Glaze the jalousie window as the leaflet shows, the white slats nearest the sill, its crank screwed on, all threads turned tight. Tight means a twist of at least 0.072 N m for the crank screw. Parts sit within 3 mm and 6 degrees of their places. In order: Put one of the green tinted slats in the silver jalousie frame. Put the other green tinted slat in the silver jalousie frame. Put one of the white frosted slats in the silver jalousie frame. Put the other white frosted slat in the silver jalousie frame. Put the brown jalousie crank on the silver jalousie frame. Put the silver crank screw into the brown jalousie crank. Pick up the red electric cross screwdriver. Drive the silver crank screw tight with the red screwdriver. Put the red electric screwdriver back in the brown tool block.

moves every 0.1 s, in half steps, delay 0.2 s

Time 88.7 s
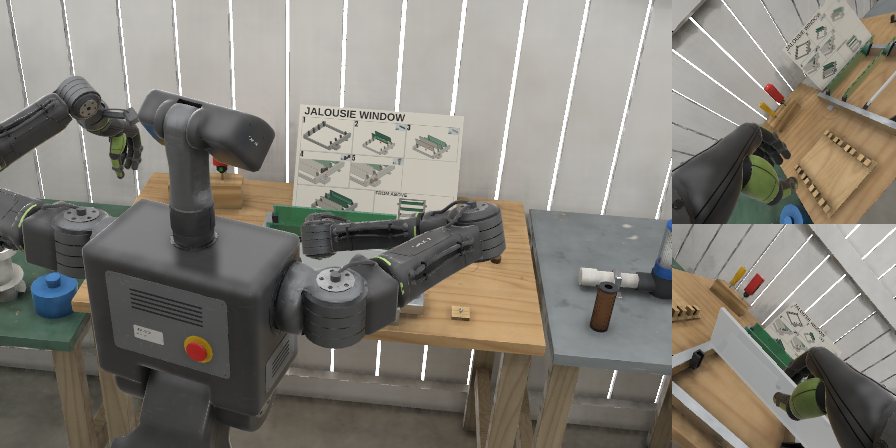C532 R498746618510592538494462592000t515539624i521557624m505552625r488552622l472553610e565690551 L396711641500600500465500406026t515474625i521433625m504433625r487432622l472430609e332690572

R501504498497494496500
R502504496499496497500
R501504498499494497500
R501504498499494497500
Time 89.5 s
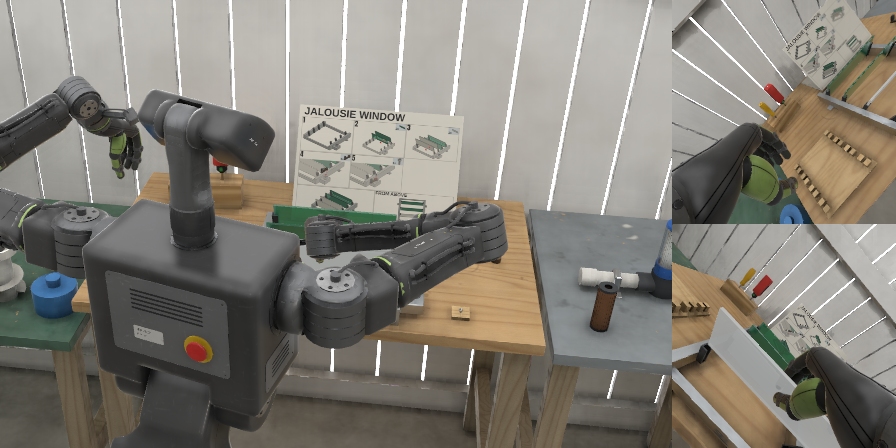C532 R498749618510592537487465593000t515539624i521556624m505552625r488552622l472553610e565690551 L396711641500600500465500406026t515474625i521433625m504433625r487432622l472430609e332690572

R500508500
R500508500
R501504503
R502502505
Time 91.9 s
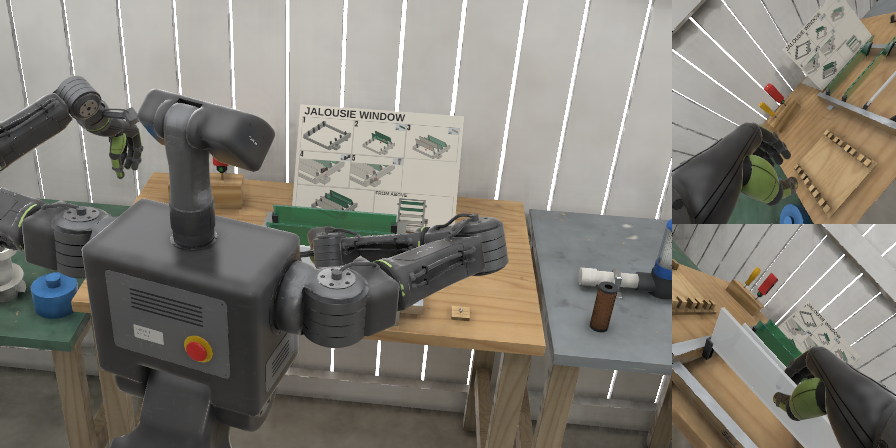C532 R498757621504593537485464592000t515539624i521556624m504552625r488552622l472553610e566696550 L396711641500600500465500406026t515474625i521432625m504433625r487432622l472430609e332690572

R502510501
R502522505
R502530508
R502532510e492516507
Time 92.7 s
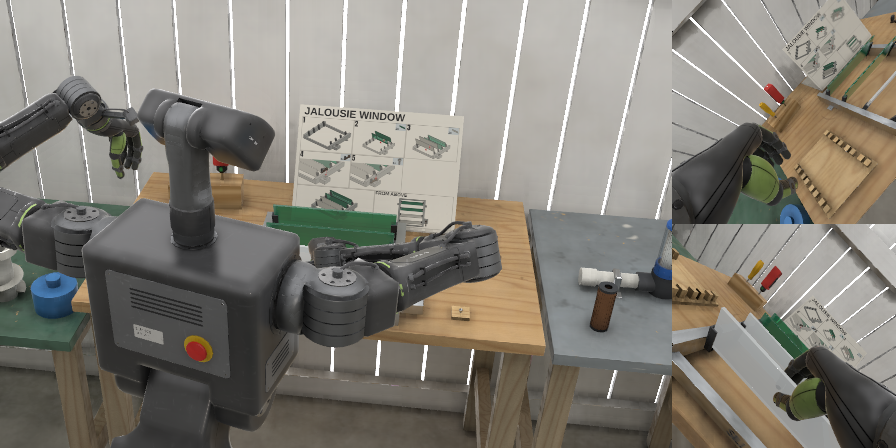C532 R499766625505593537485464592000t515539624i521556624m504552625r488552622l472553610e564701551 L396711641500600500465500406026t515474625i521433625m504433625r487432622l472430609e332690572

Rt499504499i500498500m500497499
R501502498t499499500i500501500m499501500r500501500l500501500
Rt500497500i500504500m500504500r500504500l500504500
Rt500496500i500505500m500505500r500505500l500505500
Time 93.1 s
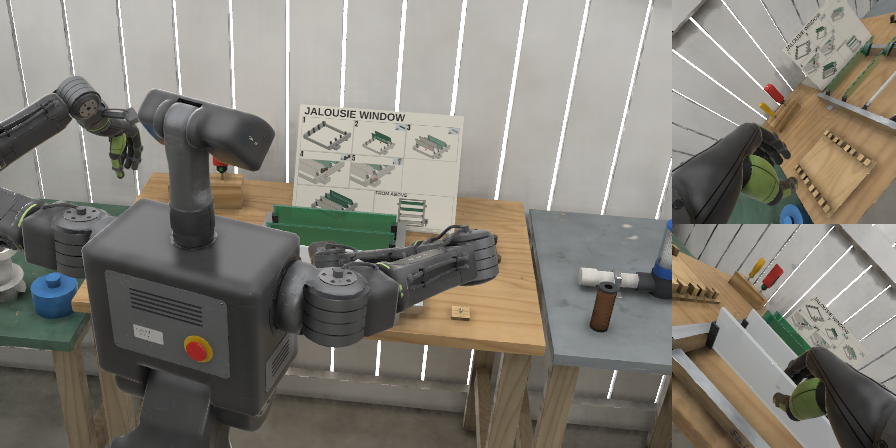C532 R499768625504593537485464592002t515538624i521557624m504552626r488552622l472553610e564703552 L396711641500600500465500406026t515474625i521433625m504433625r487432622l472430609e332690572

Ri500504500
Ri500499500m500502500
Rt500498500i500497500m500505500r500506500l500507500
Ri500499501
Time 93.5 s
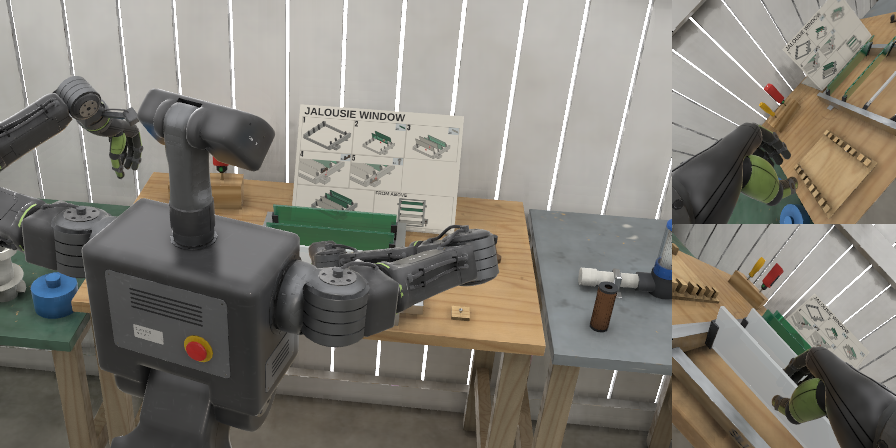C532 R499769626505593537485464592010t515534624i521561624m505557626r488557622l472558610e563703552 L396711641500600500465500406026t515474625i521433625m504433625r487432622l472430609e332690572

Ri500501501l501505500
Ri500502501
hold
hold
R501488494t500494500i500507500m500506500r500506500l500505500
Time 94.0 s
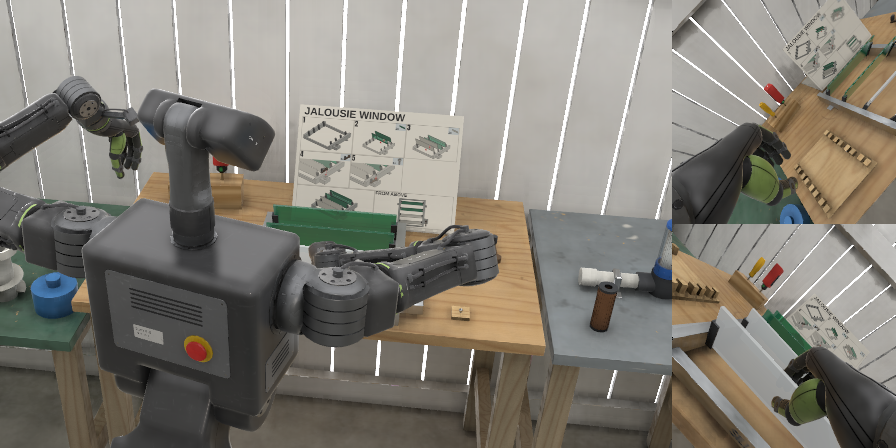C532 R499769626505593537485464592014t515533624i521560625m504562626r488562622l473565610e563703552 L395711641500600500465500406026t515474625i521433625m504433625r487432622l472430609e332690572

R499474488
R498456483
R497442476
R498430474e515452490
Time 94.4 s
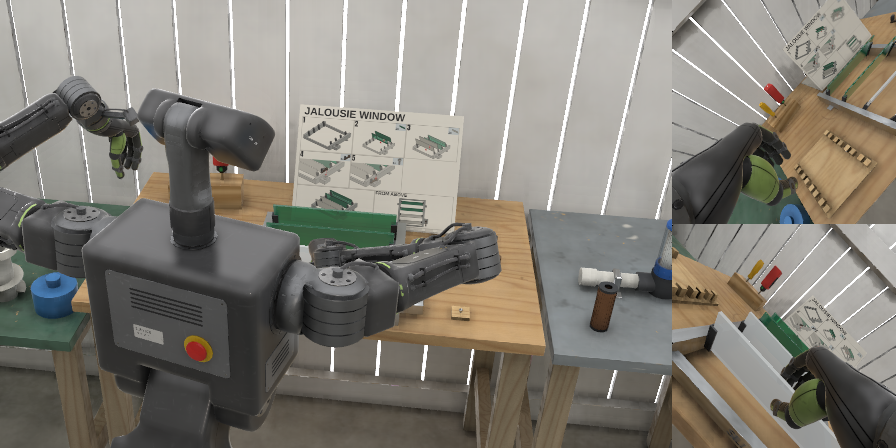C532 R499765624505593537485464592024t515528624i521566625m504567625r488567622l473569610e564701551 L396711641500600500465500406026t515474625i521433625m504433625r487432622l472430609e332690572

R499428472e512448490
R498436474e507454490
R497452480e506464492
R499474488
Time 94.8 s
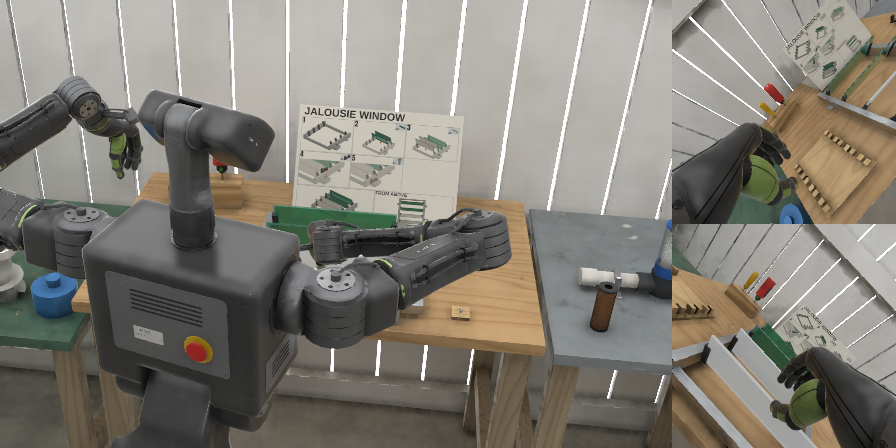C532 R498750619505593537485464592026t515527624i521567625m504568626r488568622l473569610e567692549 L395711641500600500465500406026t515474625i521433625m504433625r487432622l472430609e332690572

R500492496
hold
hold
hold
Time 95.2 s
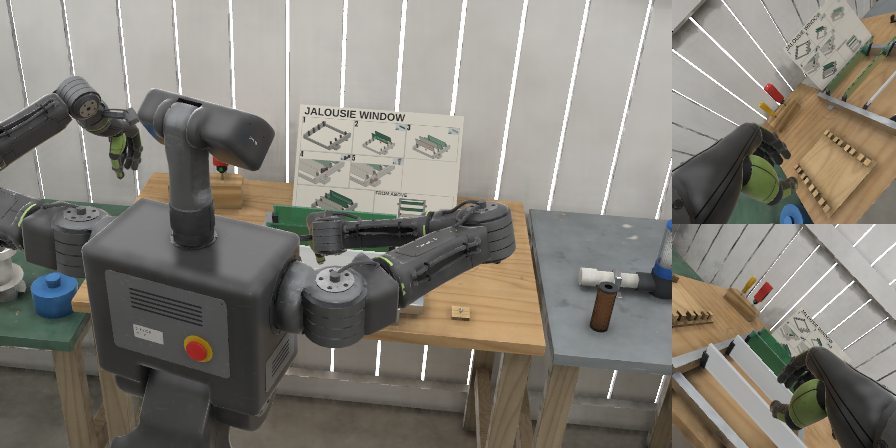C532 R498745617505593537485464592026t515527624i521567625m504568626r488568622l473569610e568688548 L395711641500600500465500406026t515474625i521433625m504433625r487432622l472430609e332690572

hold
R503500499
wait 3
B502499500
B509497500
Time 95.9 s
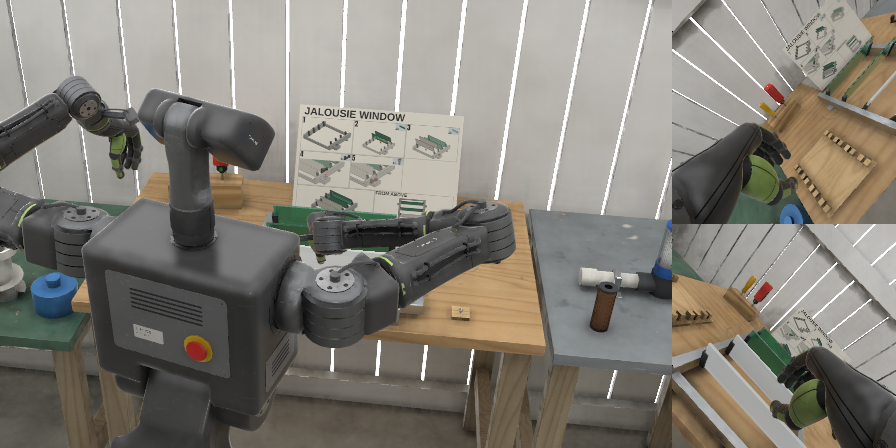C532 R498745617505593537485464592026t515527624i521567625m504568626r488568622l473569610e568688547 L396711641500600500465500406026t515474625i521433625m504433625r487432622l472430609e332690572

B520493499
B530490499
R506506506499500502500 B538487499
R504504502 B545484498
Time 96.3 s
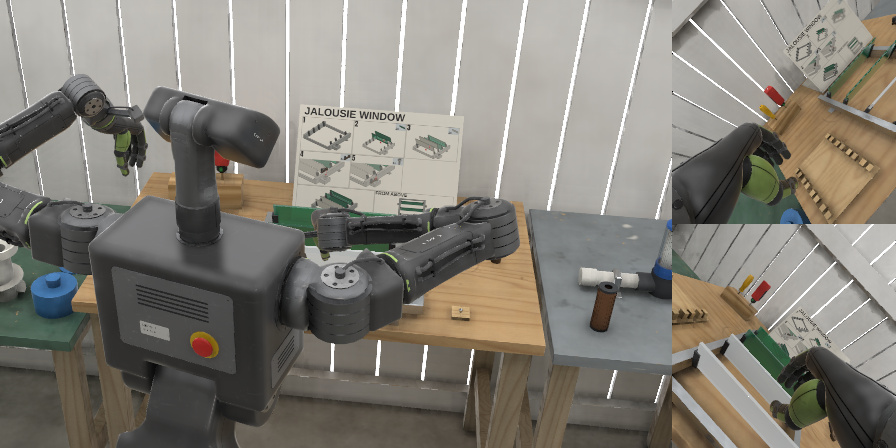C532 R501745621505593537485464592026t515527624i521567625m504568626r488568622l473569610e571688551 L399711645500600501465501406026t515474625i521433625m504433625r487432622l472430609e335690575

B550482498
B554481498
B554481499
B554481498
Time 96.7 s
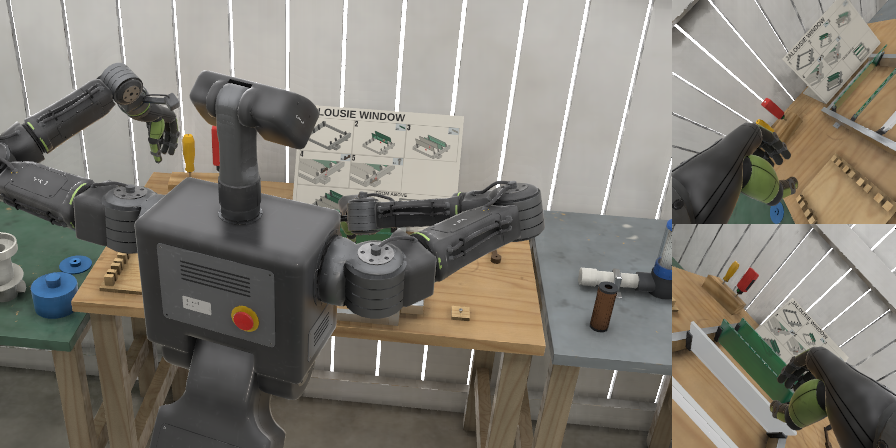C532 R514745635505593537486464592026t515527624i521567625m504568626r488568622l473569610e584688565 L412711659500600500464501407026t515474625i521433625m504433625r487432622l472430609e348690591

B550482498
B545484498
B539486499
B530489499
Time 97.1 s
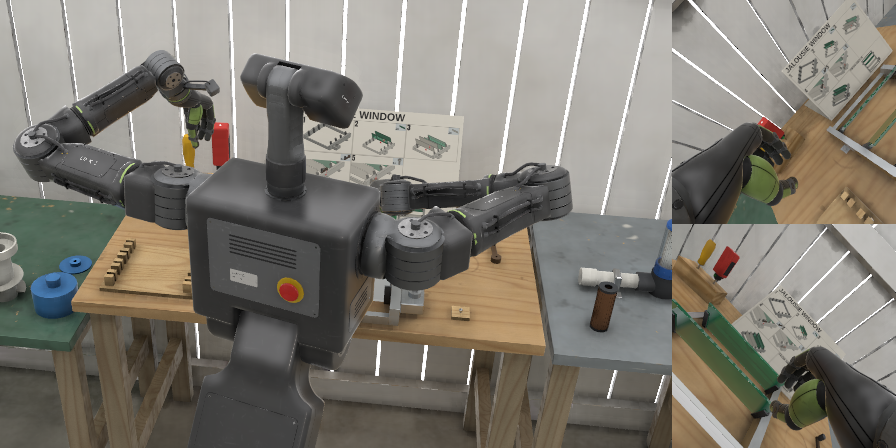C532 R533746656505593537487464592026t515527624i521567625m504568626r488568622l473569610e600688583 L431711681500600500464500407026t515474625i521432625m504433625r487432622l472430609e364690610

B521493500
B511497500
hold
hold
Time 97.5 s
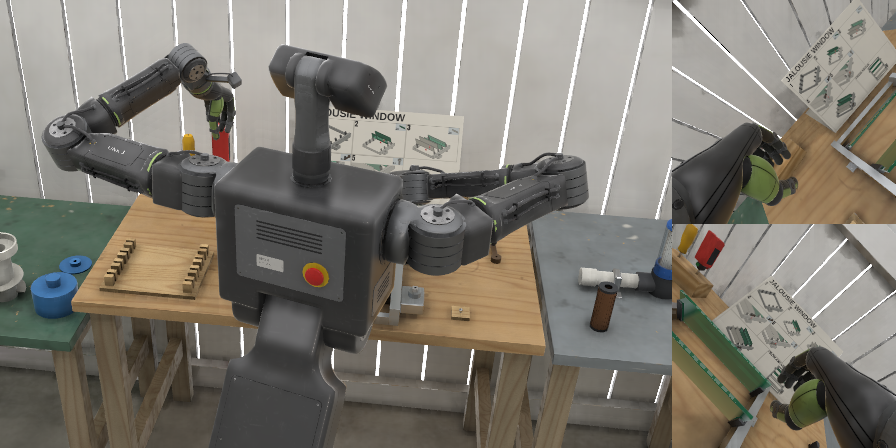C532 R541746666505593537487464592026t515527624i521567625m504568626r488568622l473569610e610688594 L439711691500600500464500407026t515474625i521433625m504433625r487432622l472430609e374690622

hold
hold
hold
Rt500498501i500502501
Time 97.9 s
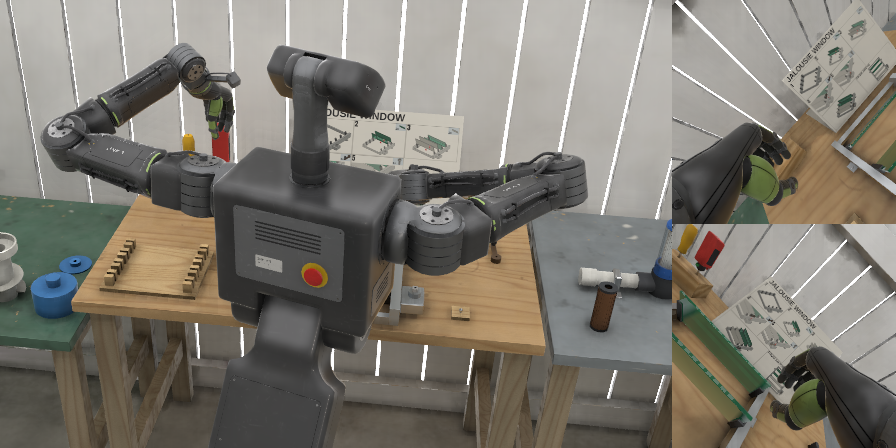C532 R541745666505593537487464592026t515527624i521567625m504568626r488568622l473569610e610688595 L439711690500600500464500407026t515474625i521433625m504433625r487432622l472430609e374690622

Rt499489502i501512503m500507501r500494497l500499499
Rt499476502i502522502m500520502r501478482l503485493
Rt500467499i502532499m501531501r502473464l506472478
Rt501471496i502524497m502528499r502480451l506472460
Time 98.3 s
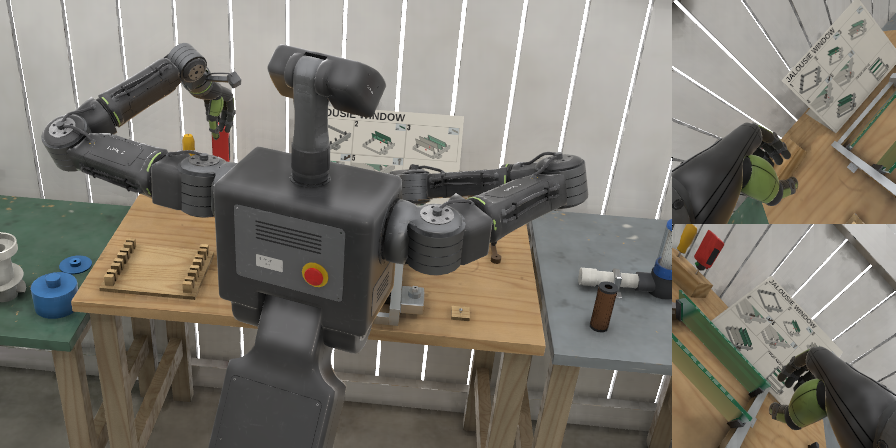C532 R541745666505593537487464592037t515521626i521575628m504571626r488565620l473568609e610688595 L439711691500600500464500407026t515474625i521433625m504433625r487432622l472430609e374690623

Ri501516496m502521497l503485458
Rm501510498r500500481l500497474
Rl500501492
Rr500500498l501500498
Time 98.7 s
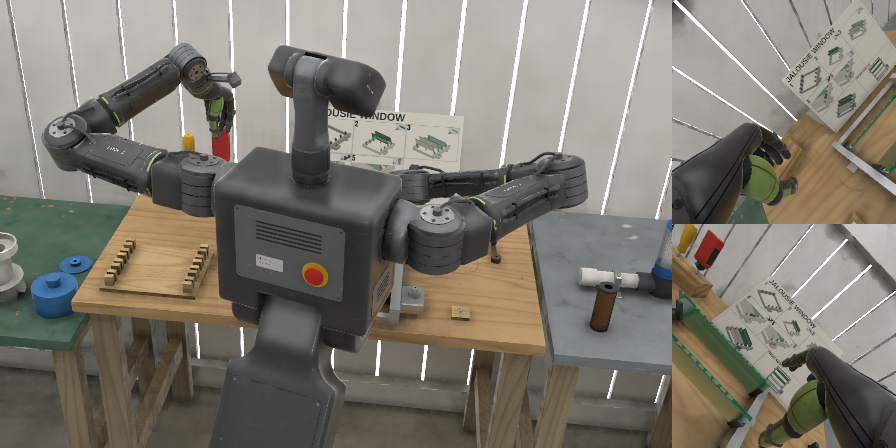C532 R541745666505593537487464592096t515489623i523600626m506604626r490540570l479538566e610688595 L439711691500600500464500407026t515474625i521433625m504433625r487432622l472430609e374690623

Rr500500498l501500498
Rr500500499
R505500498499504502500t500516502i500494500m500490500
R518504500498516504500t500519502i500491500m500488500
R534510504497530505500m500488500
R546516506495542509500t500512500i501492499m500488500
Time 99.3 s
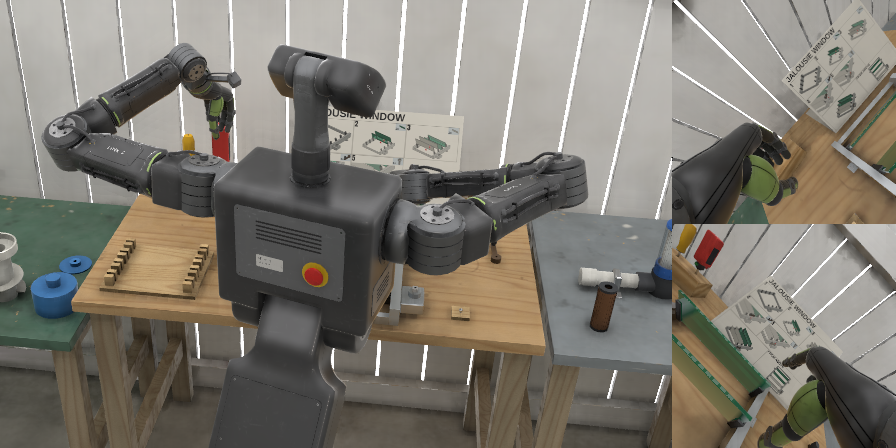C532 R541745666505593537488464593096t515490623i523601626m506604625r490540566l479539560e610688595 L439711691500600500464500407026t515474625i521433625m504433625r487432622l472430609e374690623

R554518508494550511500t500513500i501491499m500488500e493516510
R562520510494558511500t500507500i500490500m500488500e491512513
R567520510493562512500t500505500i500488500m500488500e488514514
R567520510493562512500t500503500i500495500m500495500
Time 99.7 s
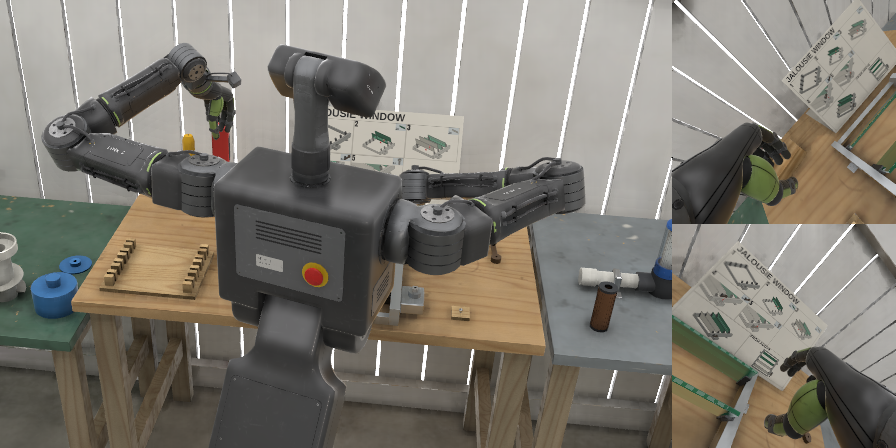C532 R551749667509595531518468593062t515510625i524588625m506587625r490540566l479539560e609691596 L439711691500600500464500407026t515474625i521433625m504433625r487432622l472430609e374690623

R569520511493562512500i500495500m500495500
R569520511493560512500t500503500i500497500
R570522510493562512500e490516511
R570522510493562512500e486516513
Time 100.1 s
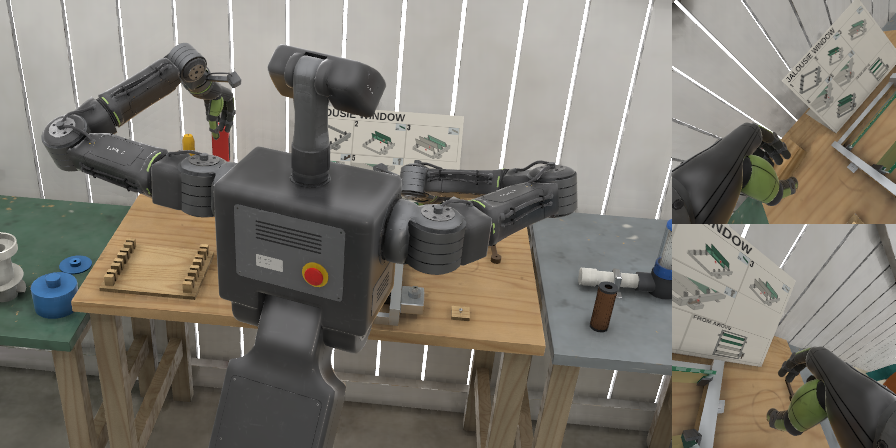C532 R566753669512597522561476576047t515516625i524578625m506578625r490540566l479539560e607695598 L439711691500600500464500407026t515474625i521433625m504433625r487432622l472430609e374690623

R569520511493562512500e486514513 L499498497
R570520512493560512500
R570524510494560511500
R565524510494558511500
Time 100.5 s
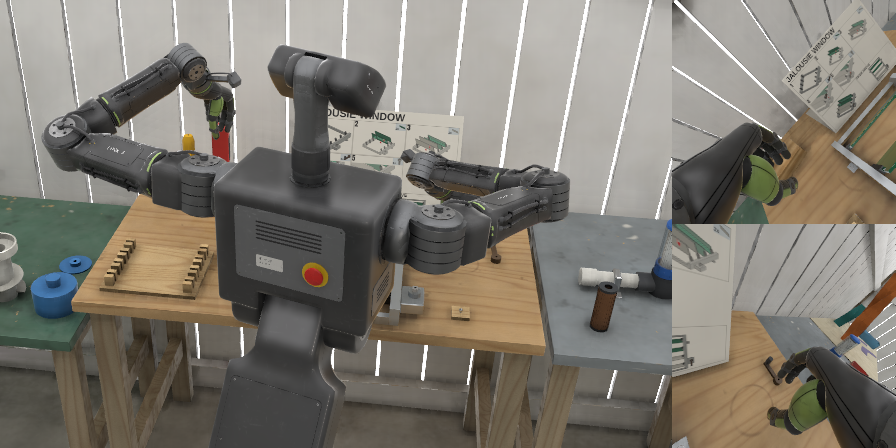C532 R581758672510599511591486540043t515518625i524575625m506576625r490540566l479539560e605699601 L439711691500600500464500407026t515474625i521433625m504433625r487432622l472430609e374690622

R559522509494552511500
R551518507495544509500
R543520505496536507500
R538526504497530505500
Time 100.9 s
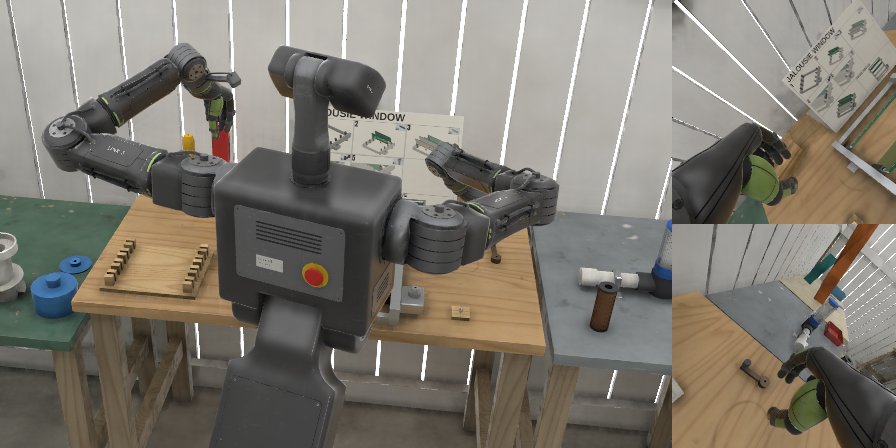C532 R595763674504600503600496499043t515518625i524575625m506576625r490540566l479539560e600703604 L439711691500600500464500407026t515474625i521433625m504433625r487432622l472430609e374690622

R530530502498524504500
R514532499
R504530497500504500500e491508504
R499522497
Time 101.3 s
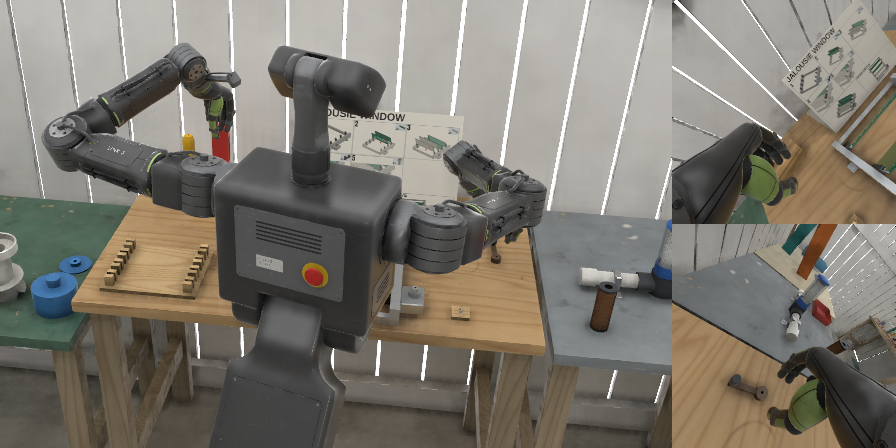C532 R602769675500600499597500475043t515518625i524575625m506576625r490540566l479539560e595707608 L439711691500600500464500407026t515474625i521433625m504433625r487432622l472430609e374690622

R500510500
R501506498
hold
hold
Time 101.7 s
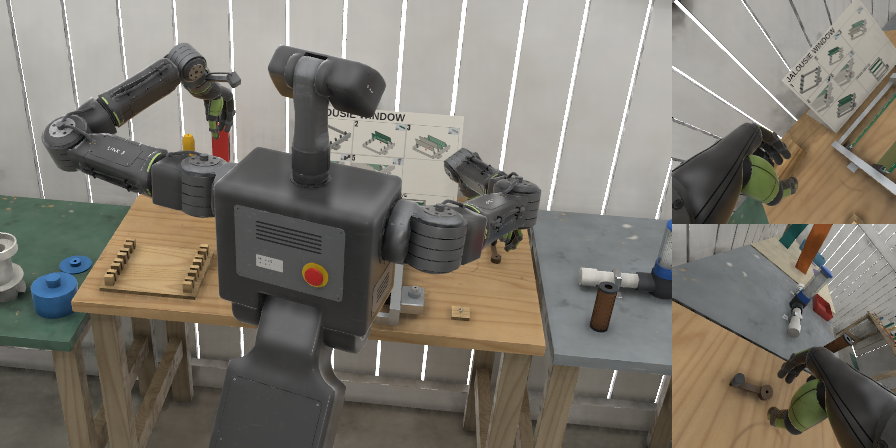C532 R603773675500600499596500473043t515518625i524575625m506575625r490540566l479539560e594708609 L439711691500600500464500407026t515474625i521433625m504433625r487432622l472430609e374690622

hold
R501500498
R503504499502498501500
R504510500502496501500
R506510501500496500500
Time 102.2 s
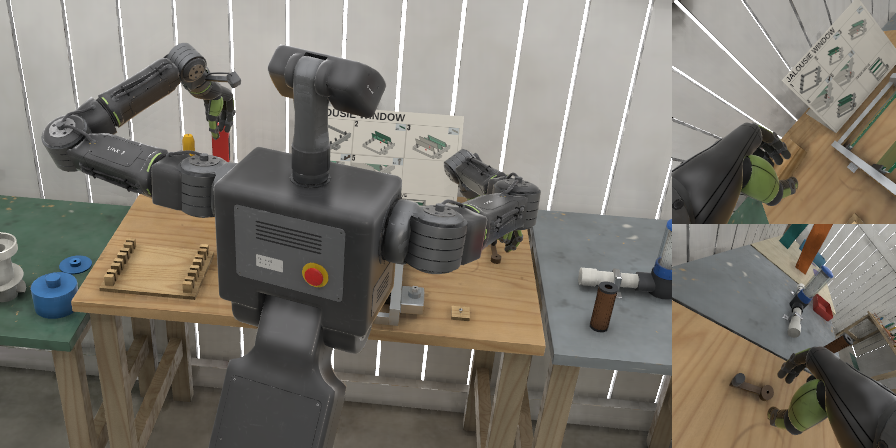C532 R603774675500600499596500474043t515518625i524575625m506575625r490540566l479539560e594709609 L439711691500600500464500407026t515474625i521433625m504433625r487432622l472430609e374690622

R504510502500496500500i500498500m500499500
R502510501500496500500t500502500
R504510500t500509499i500496499m500496499r500501498l500501498
R504510500501498498500t500504500i500498500m500498500r500501500l500500499
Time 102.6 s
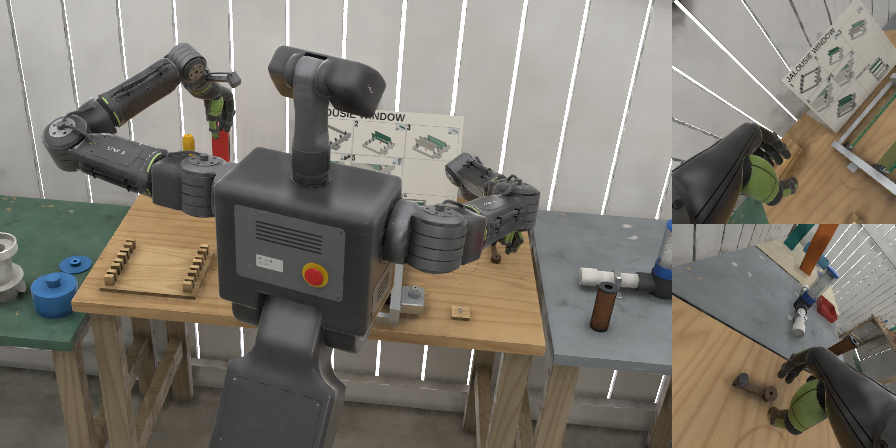C532 R604776676500600500597500477042t515518625i524574625m506575625r490540566l479539560e594710608 L439711691500600500464500407026t515474625i521432625m504433625r487432622l472430609e374690622

R503510499t500510498i499494499m500494499r500501498l500500498
R500512500500498500500t500498500i500501500m500500501r500500501l500500501
R500512500i500501500
R501510498
